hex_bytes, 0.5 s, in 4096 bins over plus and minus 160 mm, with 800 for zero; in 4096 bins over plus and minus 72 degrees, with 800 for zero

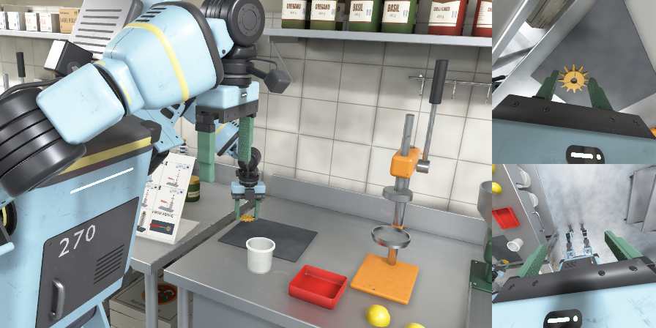R -20 194 629, 0 100 0, -44 0 -90, 110. L 31 614 1376, 0 100 1, 99 0 15, 55. Base. Camera 684, 1 29 96, 100 -5 0

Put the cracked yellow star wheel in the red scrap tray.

80080080080080080000055A91552D80080080095F800800800
